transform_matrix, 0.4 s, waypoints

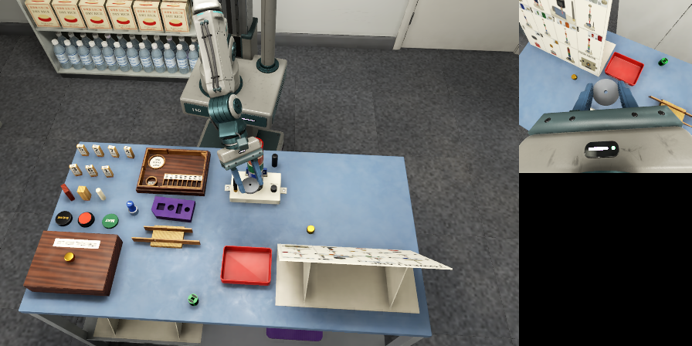R 555 242 254, 47 41 -78, 66 -76 0, 45. Base. Camera 1119 402 1234, -52 -12 -84, -23 97 0
matrix: 0.592 0.655 0.469 0.555 0.515 -0.755 0.405 0.242 0.620 0.002 -0.785 0.254; gripper: 0.045
base: 0.000 0.000 0.000

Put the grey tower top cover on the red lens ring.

matrix: 0.590 0.662 0.462 0.470 0.525 -0.749 0.404 0.230 0.613 0.004 -0.790 0.306; gripper: 0.035
